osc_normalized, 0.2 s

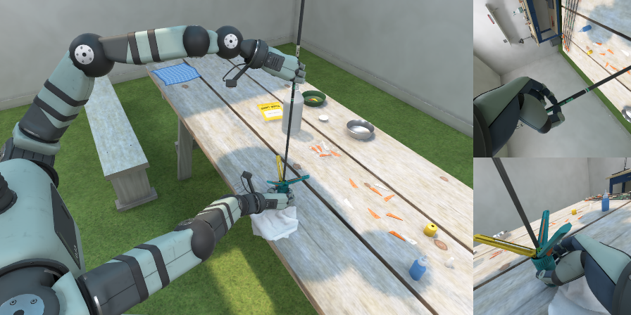R 717 74 811, 70 60 -39, 65 -76 0, 30, tips 13 16 105, 18 58 105, 3 59 105, -10 55 102. L 728 71 1210, 81 26 -53, -31 95 0, 0, tips 15 -26 91, 17 -42 91, 5 -37 57, -9 -35 50. Camera 264 -516 1571, 33 69 -64, 89 -46 -3

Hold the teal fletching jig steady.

[0.000, 0.000, 0.000, 0.000, 0.000, 0.000, 0.61, 0.000, 0.000, 0.000, 0.000, 0.000, 0.000, -0.001, -0.007, -0.005, 0.000, 0.000, 0.000, 0.000, 0.001, -0.051, 0.000, 0.000, 0.000, 1.00, 0.000, 0.000, 0.000, 0.000, 0.000, 0.000, 0.000, 0.000, 0.000, 0.000, 0.000, 0.000]
